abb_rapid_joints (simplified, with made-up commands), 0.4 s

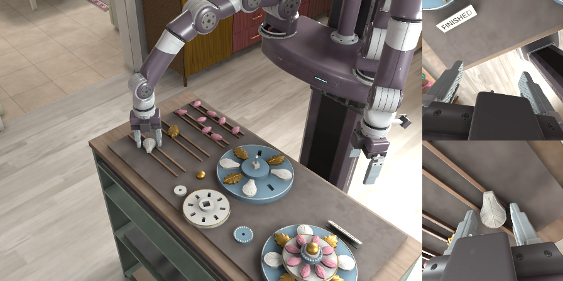R joints 9 69 19 48 0 45 -61, 575 -271 904, -1 0 -100, 79 -62 -1, 57. L joints 31 15 27 124 1 13 -67, 294 326 1041, 0 0 -100, -58 -81 0, 94. Torso joints 850. Base. Camera 1132 648 1834, -51 -56 -66, -74 67 0
T_ROB_R: MoveAbsJ [9.1,69.5,18.8,47.5,-0.1,44.6,-61.0], v10, fine, tool0;
T_ROB_R: g_MoveTo 57.0;
T_ROB_L: MoveAbsJ [30.9,15.0,27.5,124.4,0.9,13.1,-67.3], v10, fine, tool0;
T_ROB_L: g_MoveTo 94.0;
Set_torso [850.0];
Set_base [0.0,0.0,0.0];

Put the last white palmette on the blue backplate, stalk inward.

T_ROB_R: MoveAbsJ [9.0,69.6,18.7,47.4,-0.1,44.8,-60.9], v10, fine, tool0;
T_ROB_R: g_MoveTo 49.0;
Set_base [-0.2,0.1,0.0];
